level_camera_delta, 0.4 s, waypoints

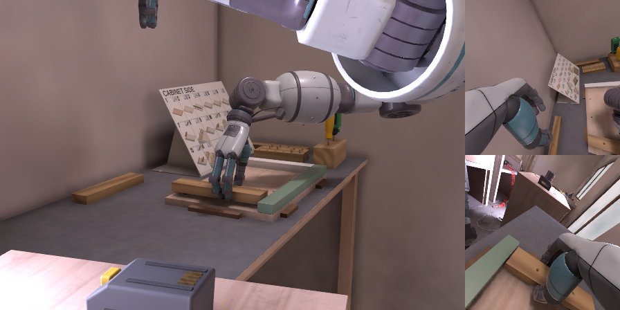R -1 358 1244, -4 100 1, -44 -1 -90, 48, tips 22 23 153, 29 91 155, 6 92 154. L -202 -54 1300, 0 100 -1, 19 0 -98, 46, tips 21 -25 153, 29 -91 154, 6 -92 155. Base. Camera 1259, 0 21 98, 100 0 0

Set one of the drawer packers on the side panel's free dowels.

R478462503499500499515t500493500i500507500m500508500 L500500500500500500501t501500500 B500500500
